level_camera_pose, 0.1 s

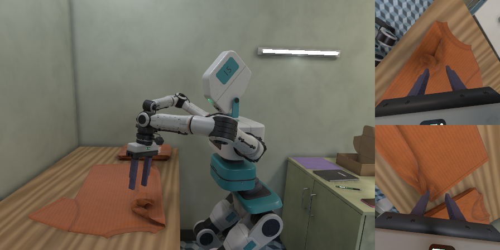R -242 410 1336, -13 99 6, -82 -14 55, 50. L -182 413 872, -13 99 -10, -55 -15 -82, 55. Base. Camera 518, 1 19 98, 100 -3 0
R440603584487599506418486555050 L454603468487599490445485418055 B500500500

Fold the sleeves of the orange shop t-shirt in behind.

R441604585483598505411483543050 L457605469484598490434482427055
